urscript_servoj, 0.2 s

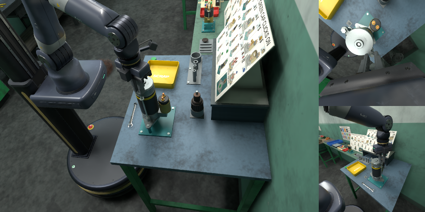R joints 22 26 85 -1 69 -84, 464 -162 254, -1 -1 -100, 89 -47 0, 16. Torso joints 529. Base. Camera 705 -664 793, -22 61 -76, 97 17 -14
servoj([0.3775, 0.4519, 1.4822, -0.0114, 1.2114, -1.4606])
rq_move(218)
set_torso([0.529])
set_base([0.000, 0.000, 0.0000])

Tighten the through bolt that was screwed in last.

servoj([0.3756, 0.4541, 1.4798, -0.0127, 1.2167, -1.8580])
set_base([0.000, 0.000, -0.0001])
